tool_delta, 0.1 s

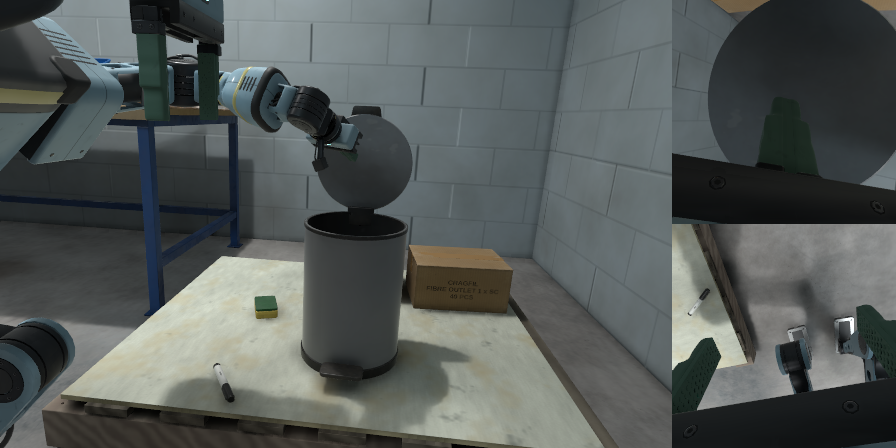R -159 0 470, 0 100 0, -11 0 -99, 110. L 42 92 1030, 46 48 74, -83 -6 56, 0. Camera 737, 1 25 97, 100 -4 0

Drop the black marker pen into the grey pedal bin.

R500500500 L534506484507508515500
